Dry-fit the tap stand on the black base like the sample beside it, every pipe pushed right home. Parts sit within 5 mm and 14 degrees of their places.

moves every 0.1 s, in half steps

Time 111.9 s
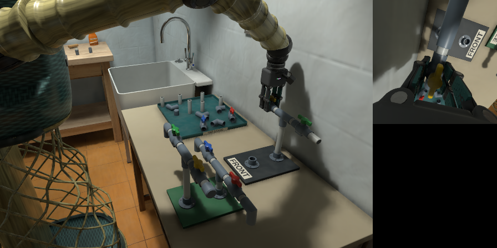C529 R581610488499600503406500465033e507499409

R501498497503500501500
R501498497
R499498498
R500498496
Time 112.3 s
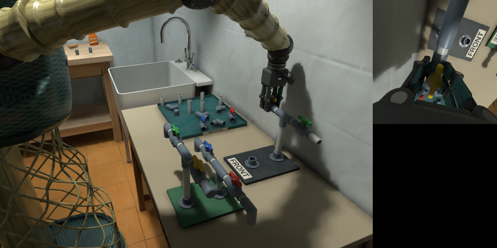C529 R581609488499600504406500465033e507499408

hold
hold
hold
R499500498497500499500
R500502500495500499500
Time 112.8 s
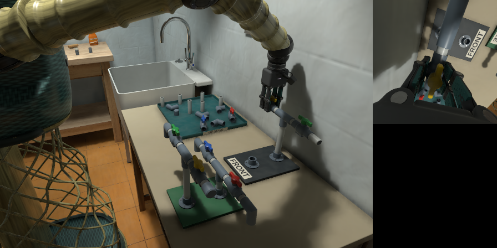C529 R581609487499600504406500465033e507499408

R498504501492500498500
R498504501491500496515
R499502503493500497500
R499502503496500498500
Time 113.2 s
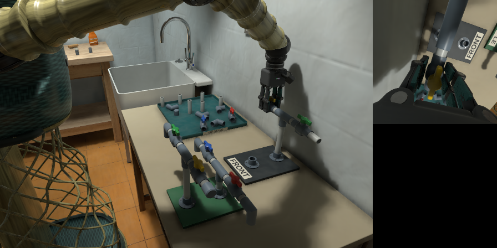C529 R581610488501600499406500465048e507498411

hold
R498500501
hold
hold
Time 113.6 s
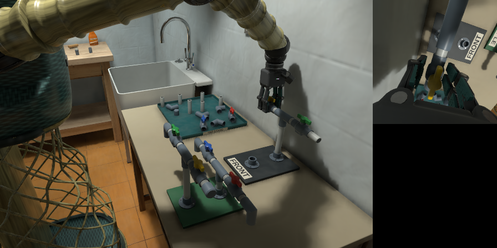C529 R581610488501600498406500465048e507498412

hold
hold
hold
R497498502
hold
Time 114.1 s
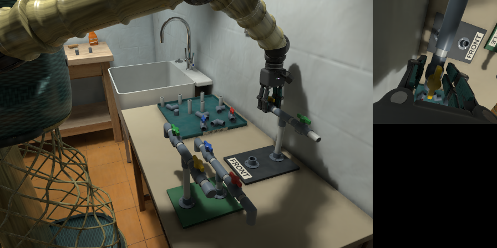C529 R580610488501600498406500465048e507498412

hold
R500500500
R500496500
R500476500e499494494
R499450503e494480490
R493428509499496498500e489464493
